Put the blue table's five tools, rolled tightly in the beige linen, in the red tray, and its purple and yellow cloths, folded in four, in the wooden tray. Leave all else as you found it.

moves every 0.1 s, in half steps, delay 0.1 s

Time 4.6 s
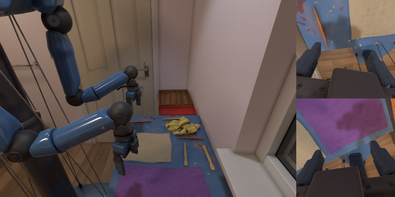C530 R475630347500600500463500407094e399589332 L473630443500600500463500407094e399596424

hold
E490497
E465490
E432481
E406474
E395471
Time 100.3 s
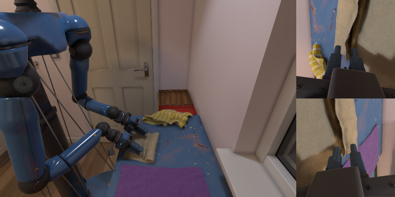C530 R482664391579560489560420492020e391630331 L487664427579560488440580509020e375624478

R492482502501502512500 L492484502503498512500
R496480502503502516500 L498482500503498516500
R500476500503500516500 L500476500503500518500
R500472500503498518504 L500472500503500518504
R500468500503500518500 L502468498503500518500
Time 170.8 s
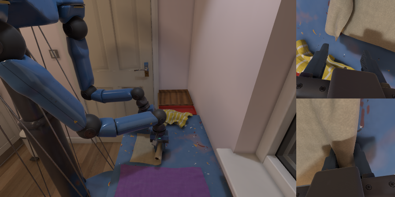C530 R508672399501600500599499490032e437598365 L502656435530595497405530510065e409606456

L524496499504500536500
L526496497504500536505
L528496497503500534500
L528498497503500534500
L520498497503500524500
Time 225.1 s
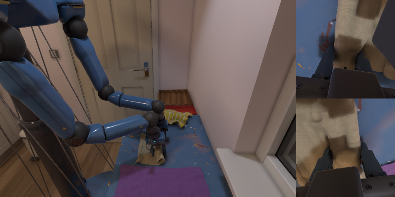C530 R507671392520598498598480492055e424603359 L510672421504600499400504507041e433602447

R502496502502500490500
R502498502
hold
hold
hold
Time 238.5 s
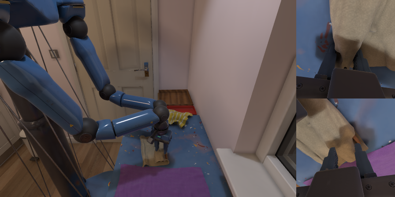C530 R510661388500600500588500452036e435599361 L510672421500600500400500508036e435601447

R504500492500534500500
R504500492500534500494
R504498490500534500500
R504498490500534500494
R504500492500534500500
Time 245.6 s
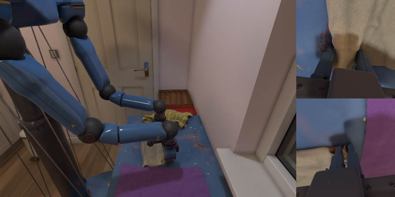C530 R517672380499600510513510401007e442597357 L510672421500600500400500508044e435601447

R496512494496500502497
hold
R496512494498500500508
R496512496
R494512498498500502512
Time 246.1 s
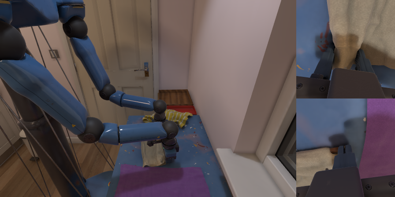C530 R517672380500600510513510401003e441597357 L510672421500600500400500508044e435601447

R494512502
R494510506498498502505
R494510508
R494510508498500500505
R494508510
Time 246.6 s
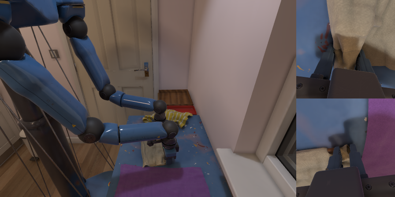C530 R517672381499600509513509401023e442597358 L510672421500600500400500508044e435601447

R494508510498500502505
R494508510
R494508510500500500505
R494508508
R496506508498498500506
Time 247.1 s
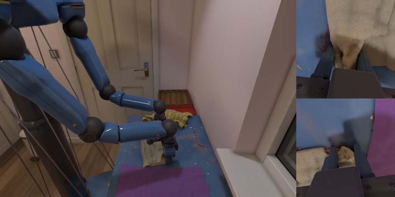C530 R517672383499600509513509401039e441597359 L510672421500600500400500508044e435601447

R496506510
R496506508498500502505
R496506508
R496506508500500500505
hold
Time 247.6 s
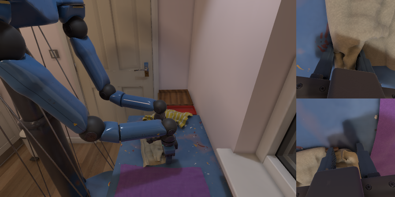C530 R517672385499600509513509401047e442597359 L510672421500600500400500508044e435601447

R494506504
hold
hold
hold
hold
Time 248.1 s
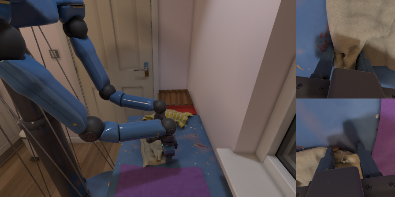C530 R516672385500600509513509401048e441597359 L510672421500600500400500508044e435601447

hold
hold
hold
hold
hold
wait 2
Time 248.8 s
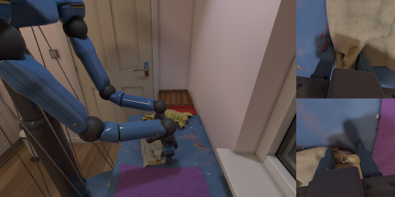C530 R516672385500600509513509401048e441597359 L510672421500600500400500508044e435601447

hold
hold
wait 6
R498492500
R500480500498498502503
R502472500
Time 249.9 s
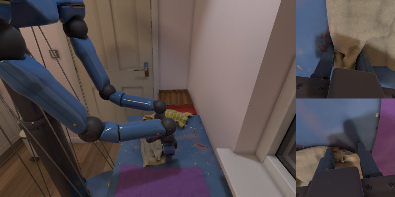C530 R516670385499600509513509401048e441597359 L510672421500600500400500508044e435601447

R502470498
R500474496
R500476496500500500504
R500480498
R500486498500498500500
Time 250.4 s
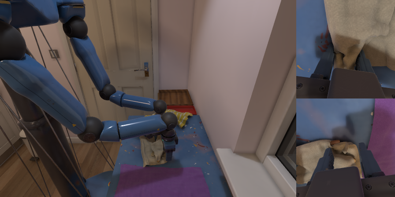C530 R517663384499600509513509401052e440597359 L510672421500600500400500508044e435601447

R500490498500486500500
R500492498498472498500
R500492498498464498500
R498492498498464498503
R498492496498464498500
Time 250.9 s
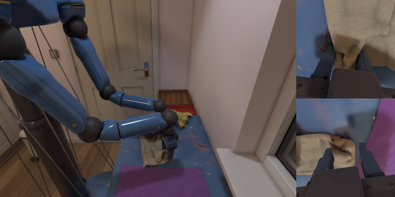C530 R517661384498600507538507408052e441597359 L510672421500600500400500508044e435601447

R498494496500464498500
R498494498500464498500
R498494498498464498500
R498496498498466498500
R496496498498466498500
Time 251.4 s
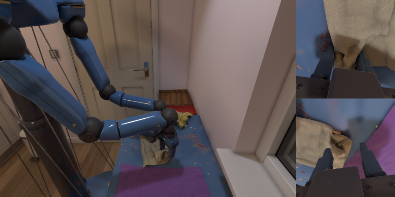C530 R516659383498600505567505426055e440597359 L510672421500600500400500508044e435601447

R496494496498464498500
R498494496498464498503
R498496498498464498500
R496496498500466498500
R496496498500466500500
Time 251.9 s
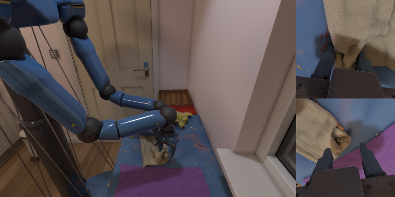C530 R515658382498600503589503454055e439598359 L510672421500600500400500508044e435601447

R496498498498464500500
R496498498498464498500
R496498498498464498500
R496496498498464498500
R494498496498466498500
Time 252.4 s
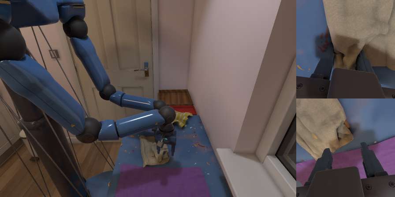C530 R514657382499600501599501487058e438598359 L510672421500600500400500508044e435601447

R494500496500466498503
R494500498500468498500
R498498500500480498500
hold
R500500500
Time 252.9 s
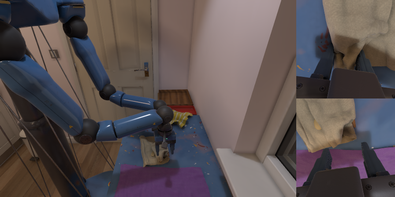C530 R513657381500600500600500510061e436599359 L510672421500600500400500508044e435601447

hold
hold
hold
L500500500500500500506
hold
hold
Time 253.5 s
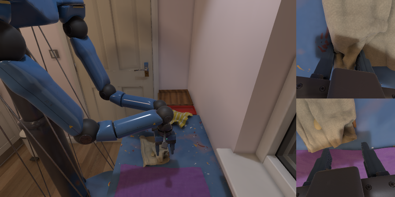C530 R513657381500600500600500510061e436599359 L510672421500600500400500508044e435601447

hold
hold
hold
L498498500500500500506
hold
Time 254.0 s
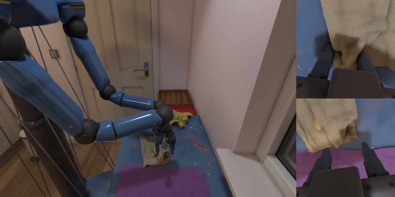C530 R513657381500600500600500509061e436599359 L510672421500600500400500508055e435601447

L500498500
L500490500
R498498502500502500496 L500476502
R492498506500516500500 L500462504
R488498511500530500496 L498456504
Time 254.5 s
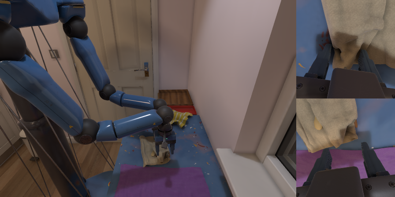C530 R513657382500600500600500507061e436599359 L510668421500600500400500508056e434602447

R487498515500536500496 L498456506
R487496517500536500500 L500462510
R487498515500536500496 L503470518
R489500515500536500496 L503478528500500500503
R489498517500536500500 L504482544
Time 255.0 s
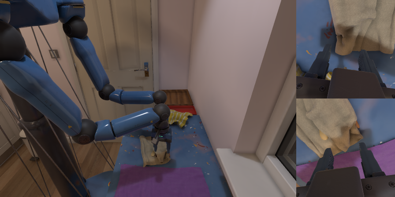C530 R509657385500600500596500473049e433600360 L510658425500600499400500508056e433602449

R491498516500536500496 L507484560500500500504
R491500514500536502500 L507488572
R491500516500534502496 L505492570
R493498516500534500500 L504496542
R493498516500534500500 L503498512502500500500
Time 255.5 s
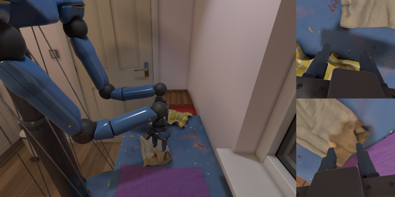C530 R507656390500600500581500442041e433600361 L512655441500600499400500508060e433602453

R493500516500534500500 L500498500
R493502516500532500497
R495502516500532500500
R495502518500532500500
R495502518500532500500
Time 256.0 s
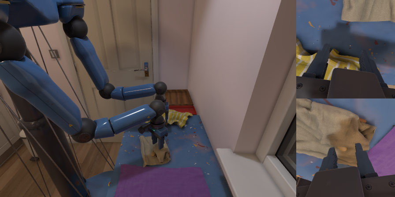C530 R505657395500600500558500419038e432600362 L512655442500600500400500508060e433602453

R495504518500532500500
R495504518502532500500
R495506518502530500497
R495506518500530500500
R497506518500532500500
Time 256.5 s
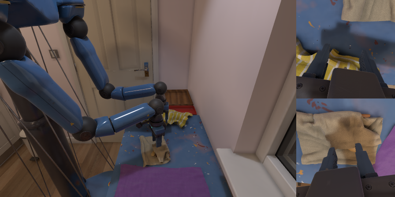C530 R504658400500600500531500405038e433600364 L512655442500600500400500508060e433602453

R497508518500532500500
R497508520500532500500
R497508520500532498500
R499508518500528500500
R498504510500516500500
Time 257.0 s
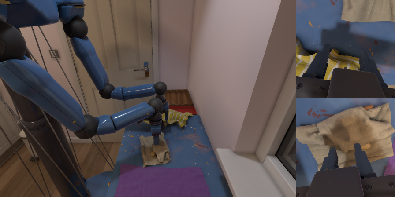C530 R503661405500600500500500400035e434599366 L512655442500600500400500508060e433602453

hold
R500500500
hold
R500502500500502500496
R496512496500512500500 L500500500
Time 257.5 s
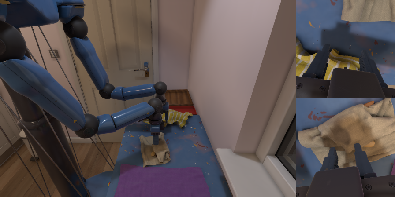C530 R503661406500600500495500400035e434599367 L512655442500600500400500508060e433602453

R492522494500522500493
R492524494500526500500
R494520496500524500500
R496516498500514500500
R498514498
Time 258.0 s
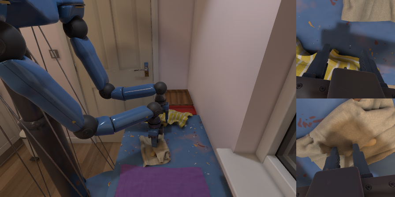C530 R501667405500600500475500403028e432599366 L512655442500600500400500508060e433602453

R500512500
R500510500
R500506500
R500502500
R500500500
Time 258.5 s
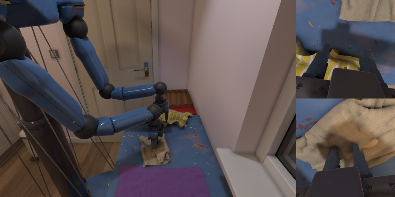C530 R501669405500600500475500403028e433599366 L512655442500600500400500508060e433602453

hold
R500500500
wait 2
R500504500
R500506500
R500504500
hold
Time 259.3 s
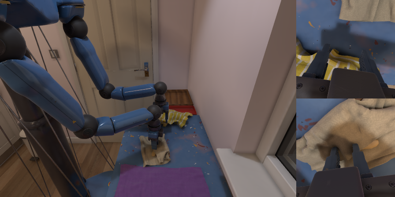C530 R502670405500600500475500403028e433599366 L512655442500600500400500508060e433602453

R498502500500500500494
hold
hold
hold
hold
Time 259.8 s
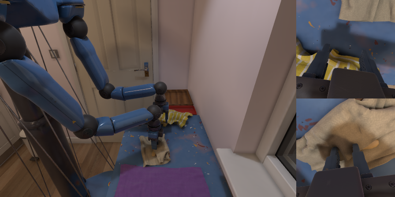C530 R501670405500600500475500403022e433599366 L512655442500600500400500508060e433602453

hold
R498502498500500500495
hold
hold
hold
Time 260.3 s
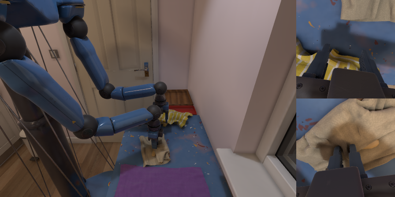C530 R501670405501600500475500403017e432599366 L512655442500600500400500508060e433602453

R500502500500500502495
hold
hold
R498502498500500500497
R498502498500500500497
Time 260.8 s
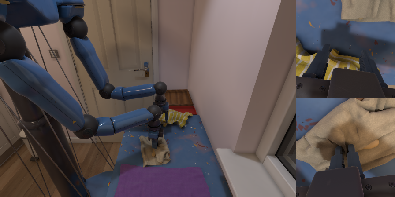C530 R501670405500600500475501403009e433599366 L512655442500600500400500508060e433602453

hold
R500502500498500500497
hold
hold
R498502498500500500504
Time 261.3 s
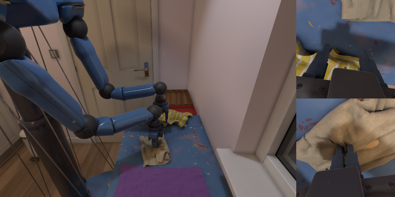C530 R502670405500600500475500403008e433599366 L512655442500600500400500508060e433602453

hold
hold
R500502500500500502497
hold
hold
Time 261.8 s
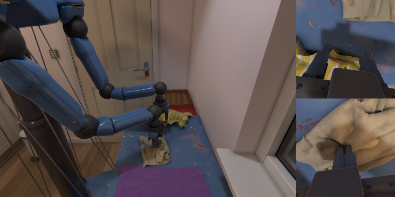C530 R502670405500600500475500403003e433599366 L512655442500600500400500508060e433602453

R498502500500500500504
R498502500500500500504
hold
hold
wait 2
R500500498500496500500
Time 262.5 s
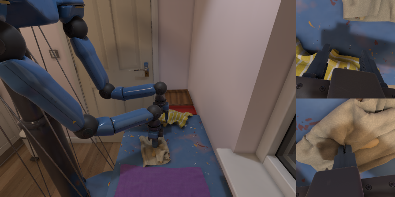C530 R501670405500600500475500403002e433599366 L512655442500600500400500508060e433602453

R502496498500490500500
R504492500500486500500
R508486500500486500500
R510480500500486500500
R512476499500486500500
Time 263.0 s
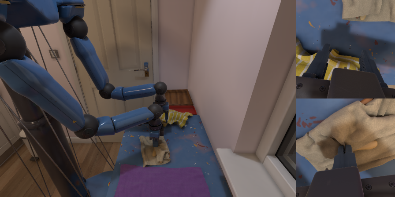C530 R503667405500600500487500401002e434599366 L512655442500600500400500508060e433602453

R514472499500488500500
R514474497500488500500
R508484498
hold
hold
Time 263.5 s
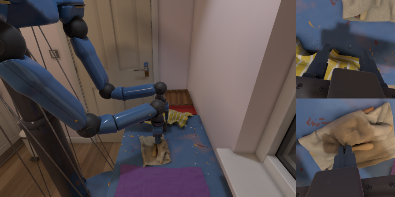C530 R506662405500600500495500400002e436598367 L512655442500600500400500508060e433602453

hold
R506488500500498506500
R514478497501496514500
R518478497501498516500
R518480499501498516500
R520482499501498516500
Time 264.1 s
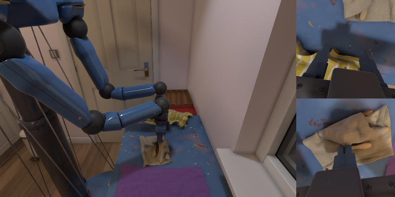C530 R509658404490600501497500400002e444594369 L512655442500600500400500508060e433602453

R520486497501498516500
R520490497501498514500
R522492499501498514500
R522496499501496514500
R526498499501498512500
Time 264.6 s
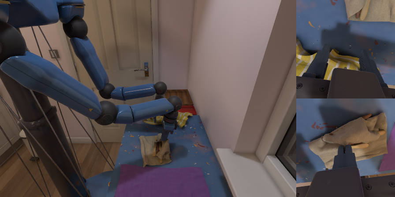C530 R514655404475597501499501400002e458583372 L512655442500600500400500508060e433602453

R528500501500498510500
R526502501502498508500
R520502499502498506500
R510500498500500504500e553420516
hold
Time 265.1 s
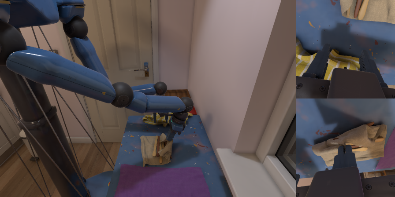C530 R521656404467594502501502400002e475563377 L512655442500600500400500508060e433602453

hold
hold
hold
hold
R510506502500498492500
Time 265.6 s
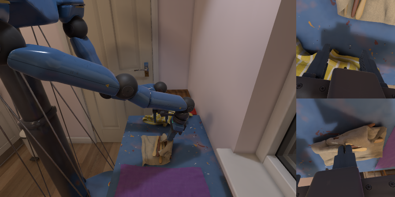C530 R521656403467594501501502400002e475562377 L512655442500600500400500508060e433602453

R518510501499498482500
R520512501499498478500
R522512499499498478500
R524512501501498476500
R522514501499498476500
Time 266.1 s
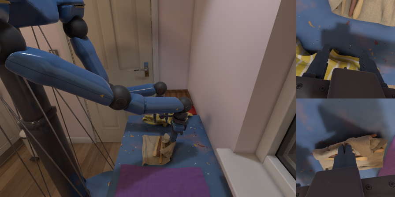C530 R526659404483599500502501400002e465576375 L512655442500600500400500508060e433602453

R520516501499500480500
R520516503499500486500
R520516503499500488500
R520516501499500488500
R518518501499500488500
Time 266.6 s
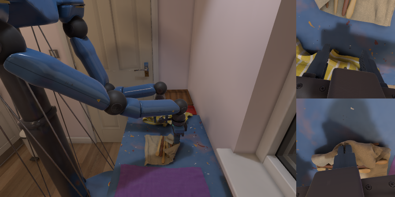C530 R533664404500600500503500400002e463577375 L512655442500600500400500508060e433602453

R516518501499500488500
R516520501499500488500
R516520501499500488500
R512514501
hold
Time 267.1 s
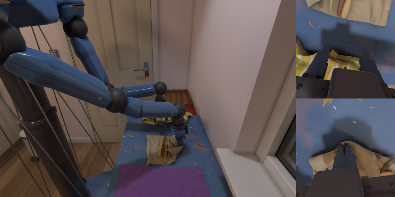C530 R537669404510600499503499400002e466574376 L512655442500600500400500508060e433602453

hold
hold
hold
hold
R500500500500500500510
R500500500500500500507
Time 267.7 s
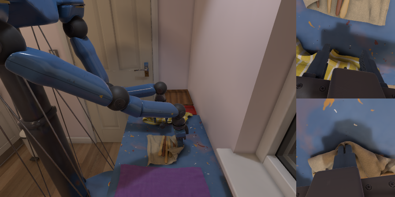C530 R537669405510599499503499400002e466574377 L512655442500600500400500508060e433602453

hold
hold
R500498500500500500509
hold
hold
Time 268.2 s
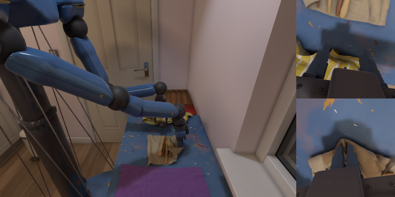C530 R537669405510600499503499400018e466574377 L512655442500600500400500508060e433602453

hold
R500500500500500498508
hold
R498498500500498502503
R498490498500494506500
